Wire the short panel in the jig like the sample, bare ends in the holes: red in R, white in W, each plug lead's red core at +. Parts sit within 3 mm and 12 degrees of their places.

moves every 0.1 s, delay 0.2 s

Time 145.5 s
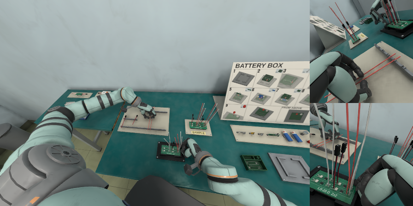C548 R520627294448584518521492598000t518537568i514542605m505537563e600606224 L483630338515595471402518508002t514471590i516450591m505463562e400578309 E529539

hold
Li500505500
Lt500497501i500505500
L501497499t500497501
L501493499t500501500i500501500
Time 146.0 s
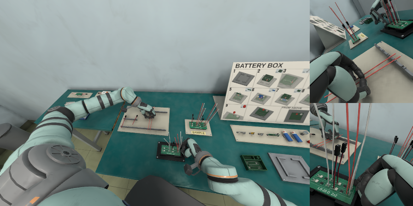C548 R520627294448584518521492598000t518537568i514542605m505537563e600606224 L483630338515595472402518508000t514466590i516454592m505463562e400578309 E529539

L500487499t501499498i501503498m500500499
L500481499t501497497i501504497m500500497
L500482499t501496498
L500490499m500500497
Lm500500497
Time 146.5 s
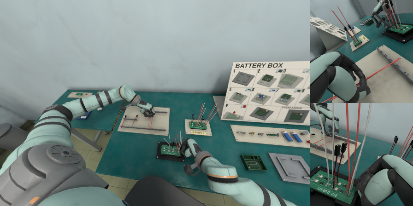C548 R520627294448584518521492598000t518537568i514542605m505537563e600606224 L483625338515595472402518508000t515466590i516456592m505463561e399575310 E529539

hold
Lm500500497
L501493497502502498500
L501483492505504495500
L500477486509507491500
